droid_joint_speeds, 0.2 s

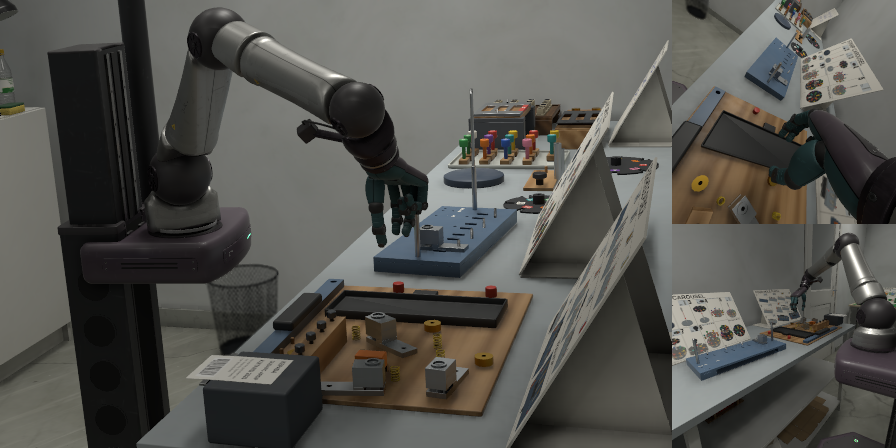R joints 49 43 9 63 28 91 -116, 495 -288 154, -1 0 -100, 33 94 0, 48, tips 15 15 124, 23 79 125, 6 79 125, -10 40 66, -21 39 60. Torso joints 577. Base. Camera 717 -1793 568, -19 95 -25, 98 18 -6

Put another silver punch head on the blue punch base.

[0.24, 0.20, -0.20, -0.06, 0.24, -0.54, 0.49, 0.50, 0.000, 0.000, 0.000, 0.000, 0.000, 0.000, 0.000, 0.000, 0.000, 0.000, 0.000, 0.000, 0.000, 0.000, 0.000, 0.000, 0.000, 0.000, 0.00]
